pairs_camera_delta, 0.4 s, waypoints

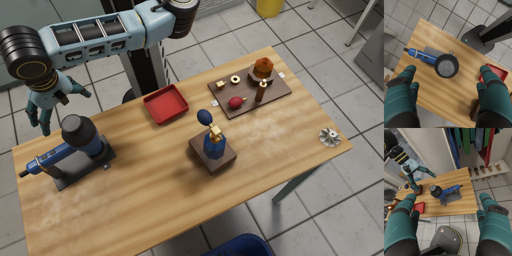R -589 -206 599, 54 81 23, -84 52 15, 112, tips 19 -66 131, 19 66 131, -19 66 131, -19 -66 131. L -316 -49 650, -17 34 93, 58 -72 37, 112, tips 19 66 131, 19 -66 131, -19 -66 131, -19 66 131. Base. Camera 824, -4 -46 -89

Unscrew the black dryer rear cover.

R: position x=+1 y=+0 z=+0 rotation rx=+0.0 ry=+0.0 rz=-0.1 | L: position x=-2 y=+10 z=+2 rotation rx=-7.8 ry=+13.5 rz=-0.3 ring ring_x=+0 ring_y=+0 ring_z=+0 | base forward=+0 left=+0 turn_left=+0.0
